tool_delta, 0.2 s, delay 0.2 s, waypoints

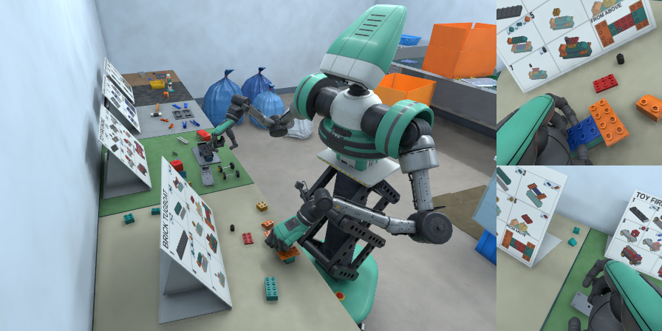R -98 597 1104, 13 94 -33, -93 0 -37, 30, tips 16 16 107, 16 78 107, 7 43 74, -10 40 66, -21 39 59. L 108 736 717, -6 99 15, 92 0 38, 16, tips 17 -25 106, 18 -67 107, 6 -45 63, -10 -43 56, -22 -42 51. Base. Camera 754, 0 51 86, 100 0 0

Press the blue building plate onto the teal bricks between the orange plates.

R500501501500499500501t500499500i501500500m500501499r500500499l500500499 L500501499499502500485t500492498i500511497r500501501l501501501 B500500499
